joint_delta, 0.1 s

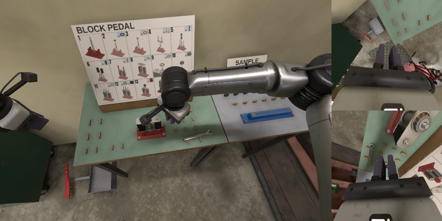R joints 95 28 -98 111 92 -83 -45, 459 -67 139, 0 0 -100, 80 60 0, 9. L joints 109 69 -105 115 96 -80 5, 470 346 203, 13 -11 -99, -64 -76 0, 15. Torso joints 270. Base. Head -8 60. Camera 226 -9 603, 49 -7 -87, -14 -99 0

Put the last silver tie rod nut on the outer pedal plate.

R512424528456527477297497 L501500500500501500500500
